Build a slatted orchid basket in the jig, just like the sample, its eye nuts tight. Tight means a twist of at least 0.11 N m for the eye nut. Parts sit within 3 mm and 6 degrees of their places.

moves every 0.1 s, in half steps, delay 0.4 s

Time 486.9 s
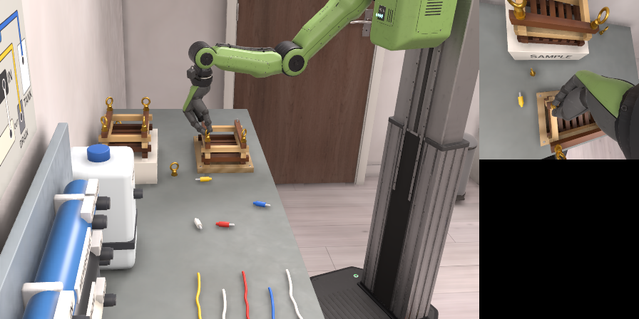C525 R481658644546582467434557550006t515535625i523553626m505558628r490540566e542610678

R512500499496602502500
R512500497494602501500
R512500495494602501500
R511500493494598501500
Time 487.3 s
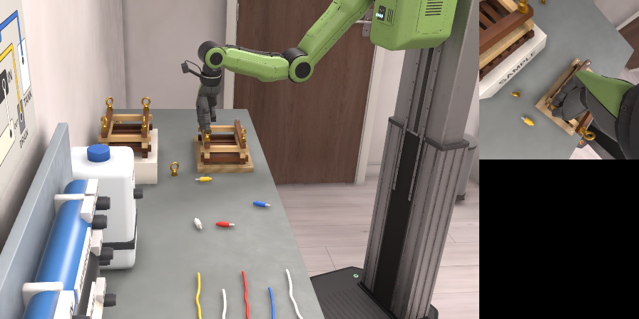C525 R481658645509582444484557581006t515535625i522553626m505558628r490540566e548616681

R509500493494584501500
R505500493496564500500
R502500496498534500500
R500500496498512500500
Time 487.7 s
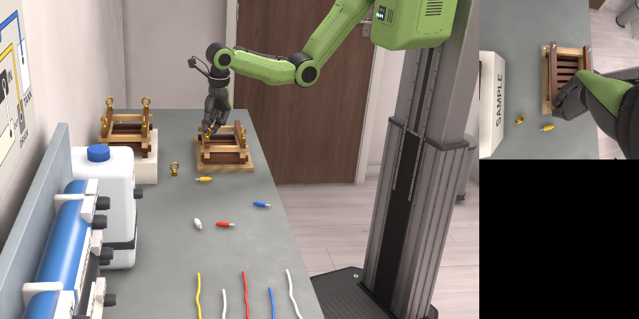C525 R482658646468581450542559569006t515534625i522553626m505558628r490540566e553619680

hold
hold
R500498500498496504500t498505499i499501500m500492497
R500496502498492504500t499502500m500497499
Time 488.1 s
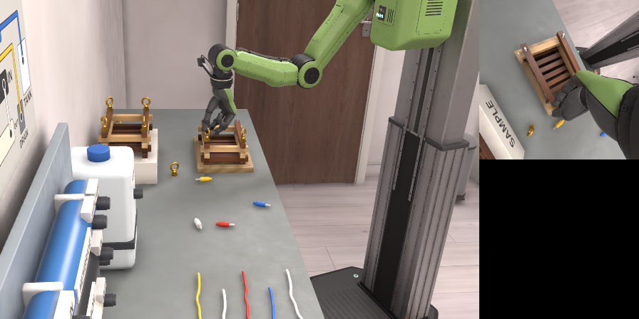C525 R483658646452580465565560547006t514534625i522553625m505558628r490540566e554620678

R505490506499486506500t500499500i500501500m500501500
R509486509499480508500t501499500i501501500m500502500
R505490510501460508500t501497499i500502500m500505500
R495494509505438506500t500496499i500504500m500505500
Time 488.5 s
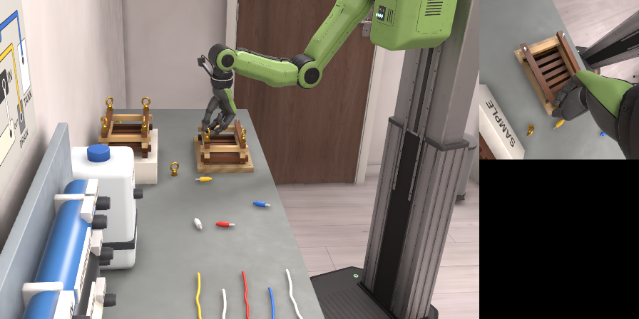C525 R483658646452580464564561547008t514533626i522554626m505558628r490540566e554620678

R486496505510416501500t500493499i500511500m500509499
R480498502512402497500t500496500i501510500m501506499
R478498498511396493500t501498500m501503499
R479498496509394491500t501501500i501502500m501500499
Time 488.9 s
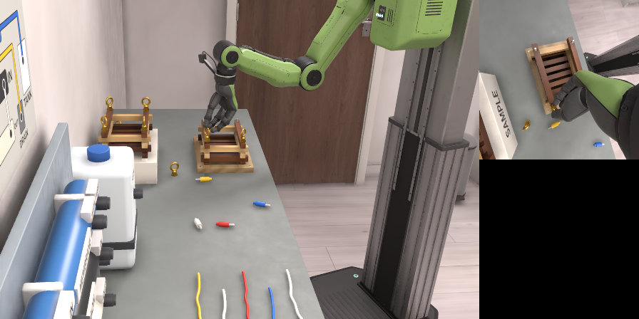C525 R484655647457577453549563560012t515531625i522556626m505561627r490540566e557622680

R481498494507392493500m501499499
R483500492504392496500
R485500487502392496500
R488500485501392494500
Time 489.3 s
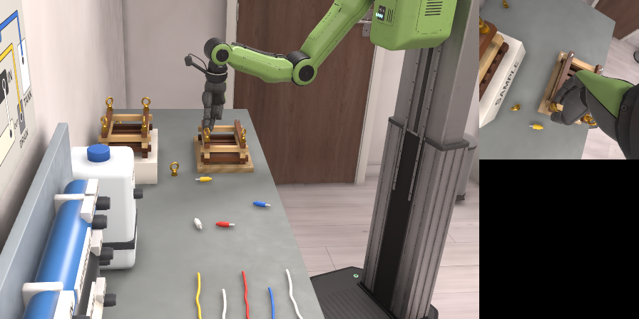C525 R482655647498582443498557582026t515526625i523566626m506567626r490540566e551619682

R492500483499390494500
R494500481498388496500
R500500480498388496500
R504500479498386496500
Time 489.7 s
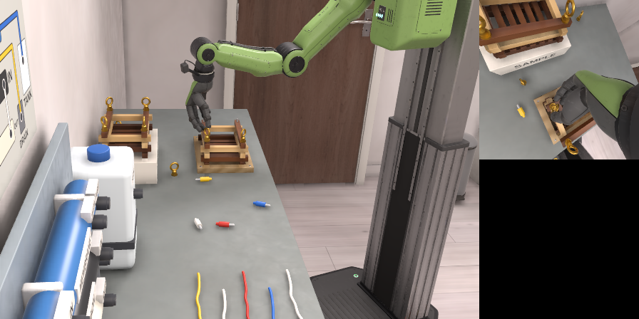C525 R480655645542583462441556558024t515527625i523566626m506567625r490540566e543612680

R508500481496386498500
R510498483496386498500
R514498484496384498500
R517498488496384498500
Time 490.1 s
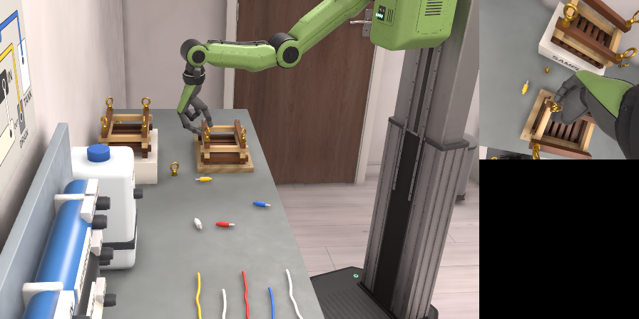C525 R480655643560580505420560497024t515527625i523566626m506567625r490540566e537603674

R521500492496386498500
R522500498496386500500
R522500502494386501500
R521500506496388500500
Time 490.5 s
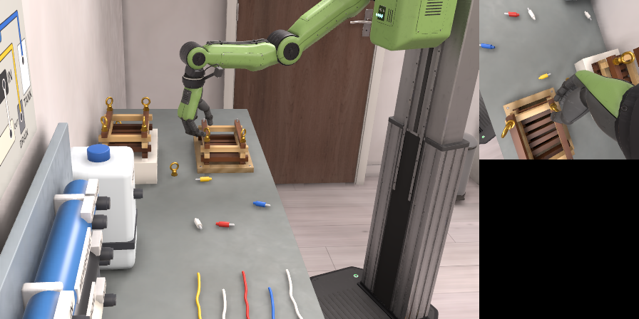C525 R481655641538580546450560437024t515527625i523566626m506567625r490540566e537600669

R517498510496390502500
R516500514496390504500
R512500517496392504500
R508502519498392504500
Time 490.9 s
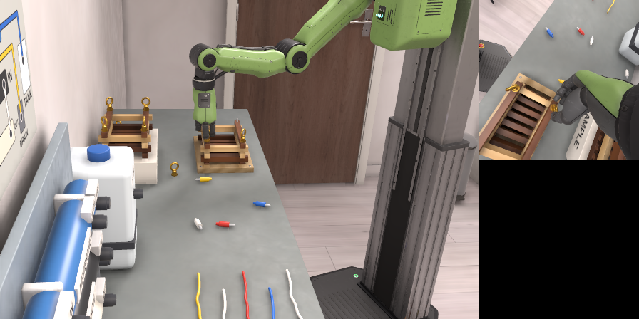C525 R484655641492582556514557419024t515527625i523566626m506567625r490540566e543606668

R504502522499394508500
R502504522499396512500
R496506517501410510500
R491510513504428504500
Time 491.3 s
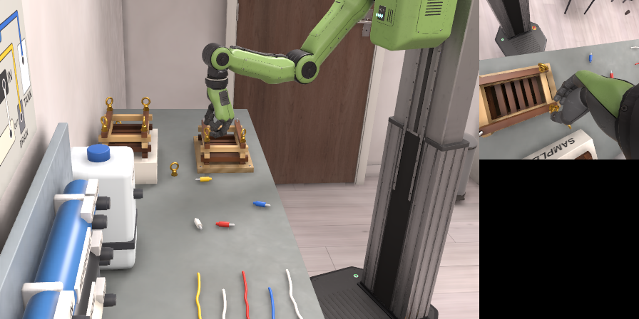C525 R486655643452583530567556451024t515527625i523566626m506567625r490540566e550614670

R487512507506452499500
R486514501504470498500
R490508499502486498500
hold
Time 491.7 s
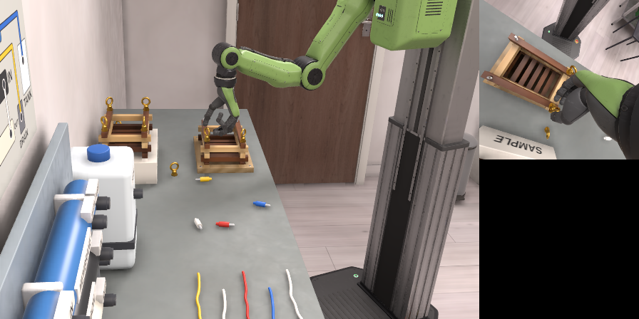C525 R485656645439579491579561504024t515527625i523566626m506567625r490540566e556620675

R500498502500500500500
hold
R500500500t501509500i498493500m498493500
Rt501512500m497492501
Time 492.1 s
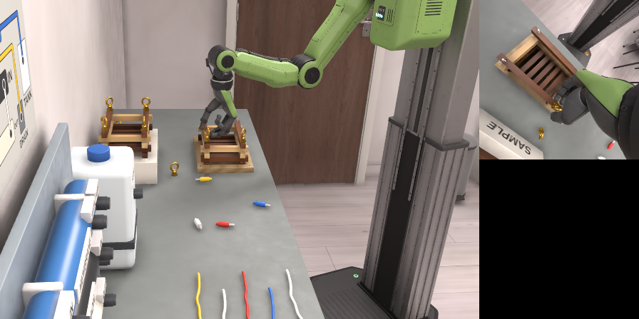C525 R483658645443580481577560521024t515527625i523566626m506567625r490540566e555619676

Ri498493500m498491500
Rt501513498i499493500m499491499
Rt500516496m500490498
Rt500519493i500495499m501489497
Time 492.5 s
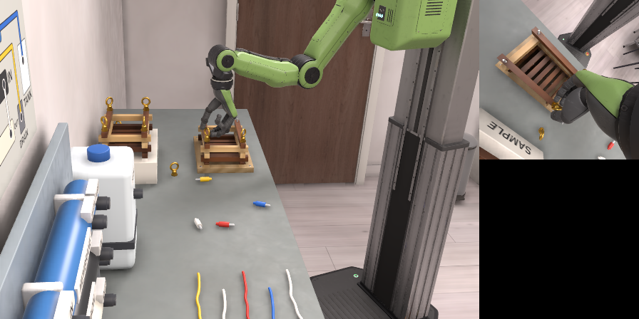C525 R483658645443580481577560521016t516531625i522562626m505563626r490540566e554619676

Rt499517494i500493498
Rt498516494i500492497
Rt497517493
hold
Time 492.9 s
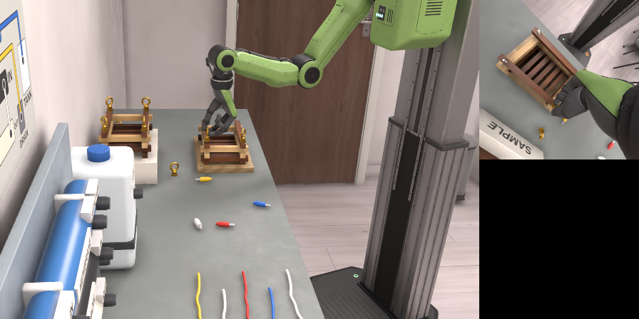C525 R483658646443580481577560521007t516536626i521557627m503558628r490540566e554619676

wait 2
R498500498500518500500
R500500496498542500500
R499500494498570498500
R499500490500592496500
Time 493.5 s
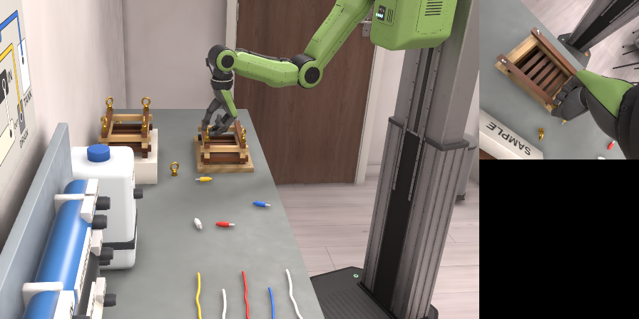C525 R483658645443580481578559521006t517535625i522556626m504556628r490540566e554619676

R497500490500604496500
R495500490502606496500
R493500491502606498500
R493500491502608498500
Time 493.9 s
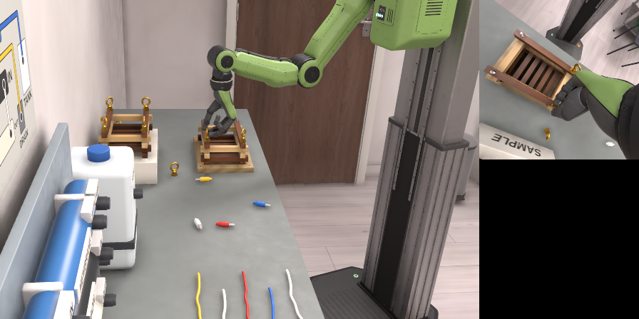C525 R484658645441581498581559498006t516535625i522556626m504556628r490540566e554618674

R491500493504610498500
R489502495504610498500
R488502497504610498500
R488502501504610500500
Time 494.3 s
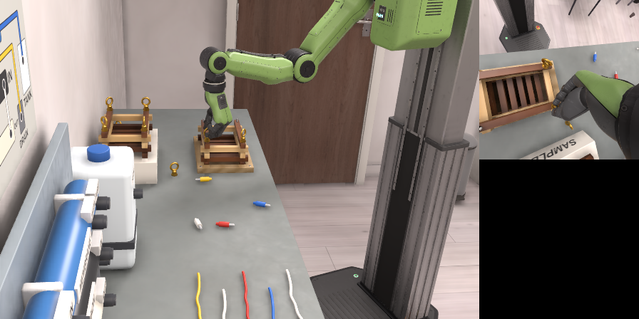C525 R484658644459583538559556442006t516535625i522555626m504557628r490540566e549612670

R488500505504612500500
R489500507504612500500
R487502509504614500500
R489502511504612500500
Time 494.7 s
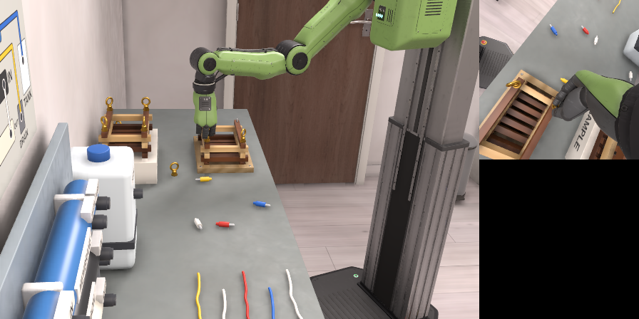C525 R483658643501582558501558418006t515535625i522555626m504556627r490540566e542606668

R491500513504612502500
R495500515504612502500
R497500514502612502500t497509498
R501500514502610502500t498513497
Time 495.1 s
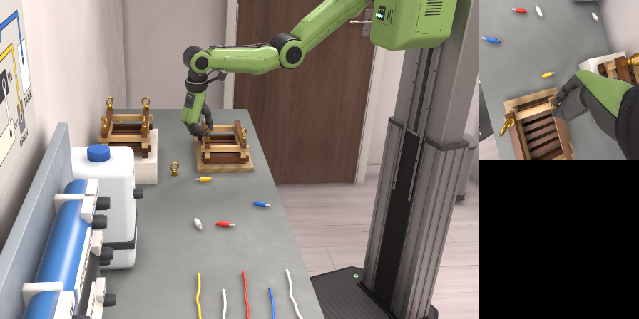C525 R482658642544580541441560445006t515535625i522555626m504556628r490540566e538602670

R505500514502610504500t499517496
R507500513500610504500t500522494
R511500511500608502500t500525491
R513502507498608502500t501528488
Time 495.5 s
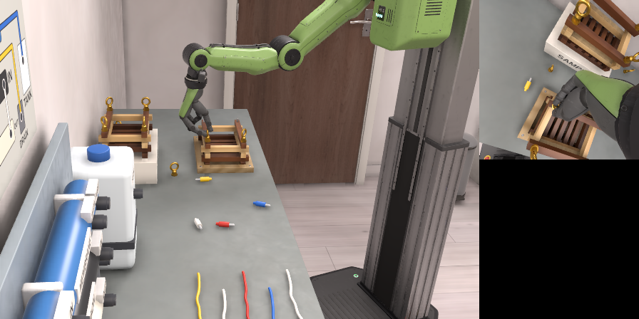C525 R481658643559581498419559507007t514534625i522555626m504557628r490540566e539606675

R513504505498606502500
R514504503496606502500
R514504501496606500500t496505498
R514504497494606501500t496508496
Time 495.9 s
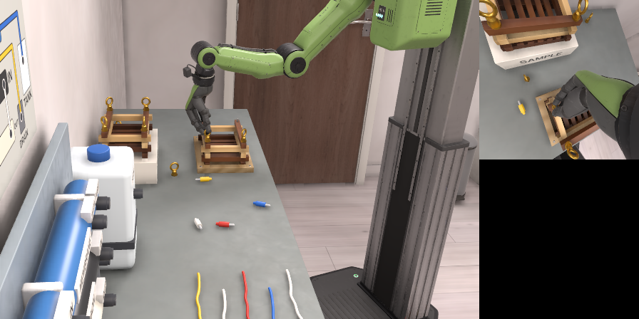C525 R481658644537583457447556563005t514536626i522556626m504557628r490540566e545613679

R513502493494604501500t497511494
R513500491494600501500t499518493i500496499m501492497
R511500489494586499500t500523491
R507500491496564498500t501528490
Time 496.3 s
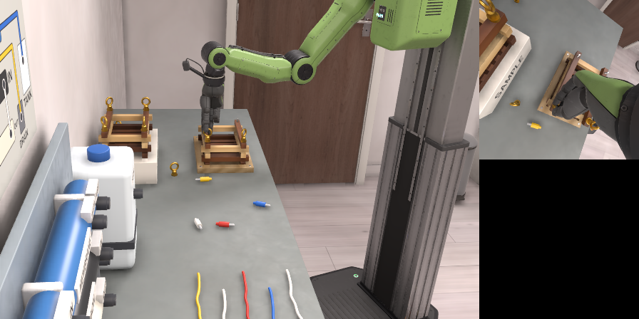C525 R482658646494582443506557582006t515535626i522556626m504557628r490540566e550618681

R501500494498534500500
R499500494498512500500
R500502496t498509498
Rt498512497
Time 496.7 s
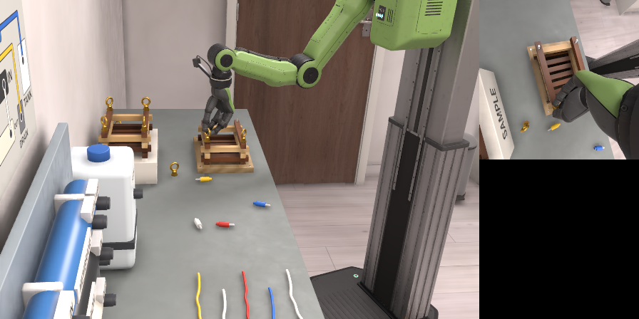C525 R483658646457580458557560556006t514534625i522554626m504556628r490540566e554620679

Rt499511498i499496499m500493498
R498500496498494502500t500505499i500499500m500499500
R500498498498490504500t500501499i500502500m500502500
R504492504499486506500t500499499i500503500m500503500
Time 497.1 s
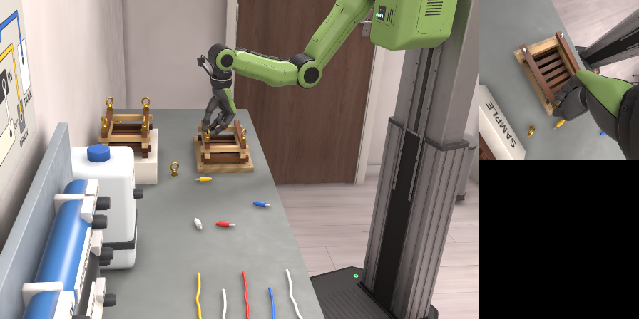C525 R483658646452580465566560546006t514535625i522555626m504557628r490540566e554620678

R507488507499480508500t500498499i500504500m500504500
R503488510501458508500t500496500i500504500m499505500
R495492509505436506500t500491499i500509499m500510498
R487496507510416501500t501495499i501507499m501507497
